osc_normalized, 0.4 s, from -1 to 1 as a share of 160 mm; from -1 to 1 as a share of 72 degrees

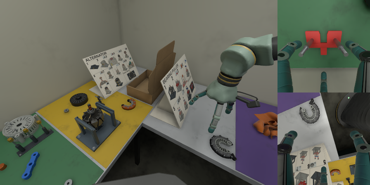R 392 -343 1028, 0 0 -100, 0 100 0, 142, tips 0 -82 147, 71 41 147, -71 41 147. L 366 722 891, 0 0 -100, -98 20 0, 124, tips 0 70 147, 61 -35 146, -61 -35 146. Base. Camera 110 -11 1390, 78 -12 -62, -15 -99 0

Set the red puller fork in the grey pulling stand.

[0.000, 0.000, 0.000, 0.000, 0.000, 0.000, -1.00, 0.000, 0.000, 0.000, 0.000, 0.000, 0.000, 0.000, 0.000, 0.000, 0.000, 0.000, 0.000, 0.000, 0.000, 0.000, -0.30, 0.000, -0.083, 0.000, -0.102, 0.059, -0.004, 0.102, 0.059, -0.004, 0.000, 0.000, 0.000]
